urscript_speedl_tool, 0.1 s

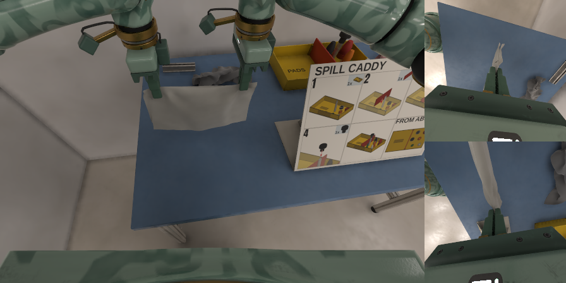R 75 315 368, 0 100 -1, -14 1 99, 2. L -129 314 341, 0 100 0, -14 0 99, 3. Base. Head 0 57. Camera 541, 0 84 54, 100 0 0

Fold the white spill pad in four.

speedl(in_tool([0.000, 0.000, 0.000, 0.00, 0.00, 0.00]), a=5) # right
rq_move(255) # right
speedl(in_tool([0.000, 0.000, 0.000, 0.00, 0.00, 0.00]), a=5) # left
rq_move(244) # left
set_base([0.000, 0.000, 0.00])
set_head([0.00, 0.00])
